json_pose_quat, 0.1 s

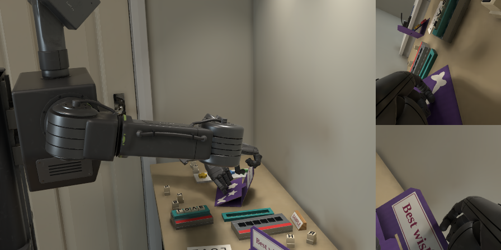R 576 76 895, 19 -8 -98, 98 9 19, 17, tips 14 18 91, 14 60 91, 5 37 62, -9 34 56, -18 33 50. L 513 136 810, 38 -15 -91, 13 99 -10, 29, tips 14 -10 91, 13 -67 90, 5 -37 62, -8 -34 56, -18 -33 50. Base. Camera 59 -1019 1408, 27 92 -28, 95 -30 -4
{"right": {"position": [0.576, 0.076, 0.895], "rotation": [0.098, 0.673, 0.733, 0.037], "gripper": 0.017, "thumb": [0.014, 0.018, 0.091], "index": [0.014, 0.060, 0.091], "middle": [0.005, 0.037, 0.062], "ring": [-0.009, 0.034, 0.056], "little": [-0.018, 0.033, 0.050]}, "left": {"position": [0.513, 0.136, 0.810], "rotation": [0.198, 0.054, 0.977, -0.064], "gripper": 0.029, "thumb": [0.014, -0.010, 0.091], "index": [0.013, -0.067, 0.090], "middle": [0.005, -0.037, 0.062], "ring": [-0.008, -0.034, 0.056], "little": [-0.018, -0.033, 0.050]}, "base": [0.000, 0.000, 0.000]}

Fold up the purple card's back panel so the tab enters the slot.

{"right": {"position": [0.557, 0.086, 0.896], "rotation": [0.123, 0.667, 0.734, 0.039], "gripper": 0.014, "index": [0.015, 0.053, 0.090], "ring": [-0.009, 0.033, 0.056]}, "left": {"position": [0.514, 0.136, 0.805], "rotation": [0.197, 0.054, 0.977, -0.064], "gripper": 0.030, "thumb": [0.013, -0.010, 0.091], "index": [0.013, -0.067, 0.092], "middle": [0.005, -0.037, 0.063]}}
